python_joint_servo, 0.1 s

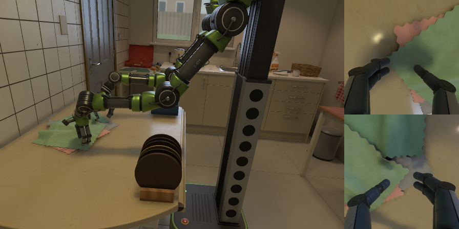R joints -13 30 62 26 -56 141, 691 -29 850, 4 4 -100, -70 -71 -6, 49, tips 0 -34 145, 12 33 146, -12 33 147. L joints 6 29 59 38 -61 119, 704 221 826, 7 -6 -100, 72 -68 9, 50, tips 0 34 145, 12 -33 147, -12 -33 146. Torso joints 656. Base. Camera 241 1119 1342, 3 -93 -36, -100 -6 6
right.servo_j([-0.235, 0.524, 1.091, 0.452, -0.982, 2.456])
right.gripper.move(0.049)
right.move_thumb(0.000, -0.034, 0.145)
right.move_index(0.012, 0.033, 0.146)
right.move_middle(-0.012, 0.033, 0.147)
left.servo_j([0.113, 0.514, 1.030, 0.669, -1.073, 2.085])
left.gripper.move(0.050)
left.move_thumb(0.000, 0.034, 0.145)
left.move_index(0.012, -0.033, 0.147)
left.move_middle(-0.012, -0.033, 0.146)
torso.move(0.656)
base.move(0.000, 0.000, 0.000)

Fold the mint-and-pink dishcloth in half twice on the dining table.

right.servo_j([-0.239, 0.559, 0.996, 0.484, -0.915, 2.419])
left.servo_j([0.107, 0.528, 0.965, 0.696, -1.017, 2.052])
